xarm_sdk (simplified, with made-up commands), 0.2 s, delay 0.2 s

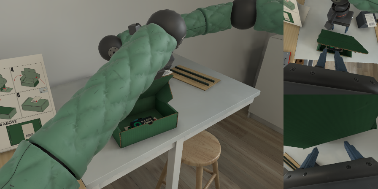R 849 46 90, -12 -24 -96, 43 86 -26, 80. L 688 138 249, 52 -16 -84, -29 -96 0, 24. Base. Camera 270 556 567, 60 -60 -52, -71 -70 0
right.set_servo_cartesian([848.6, 45.9, 89.9, -164.6, -0.1, 153.3])
right.set_gripper_position(617)
left.set_servo_cartesian([688.5, 137.6, 249.5, 179.9, -32.7, -16.6])
left.set_gripper_position(185)
base.move(0.0, 0.0, 0.0)

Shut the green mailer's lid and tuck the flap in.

right.set_servo_cartesian([847.5, 52.1, 89.3, -162.9, -0.2, 155.2])
left.set_servo_cartesian([688.9, 134.3, 251.3, 180.0, -32.7, -16.6])
base.move(0.0, 0.1, 0.1)
